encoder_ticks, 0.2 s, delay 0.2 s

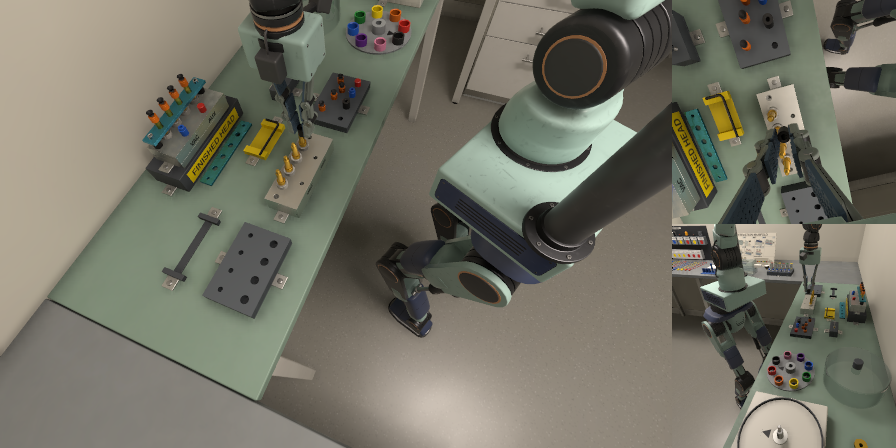R joints 8 21 54 122 -24 48 -54, 334 245 990, 1 0 -100, -91 -41 -1, 16. Torso joints 376. Camera -26 465 1430, 35 -27 -90, -68 -73 -5
2138,2288,2666,3431,1778,2595,1437,16,376

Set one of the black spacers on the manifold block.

1949,2367,2624,3344,1727,2623,1592,0,376
